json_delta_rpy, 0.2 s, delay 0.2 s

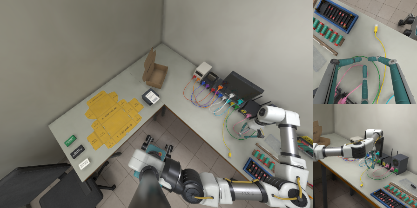R 498 -545 106, -23 -22 -95, 28 92 -28, 23, tips 0 -18 200, 16 9 199, -16 9 200. Base. Camera 158 13 934, 34 16 -93, 42 -91 -1

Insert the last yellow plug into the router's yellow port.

{"arm": {"position": {"x": -12.5, "y": 0.1, "z": -4.8}, "rotation": {"roll": -2.8, "pitch": 2.8, "yaw": -7.4}}}
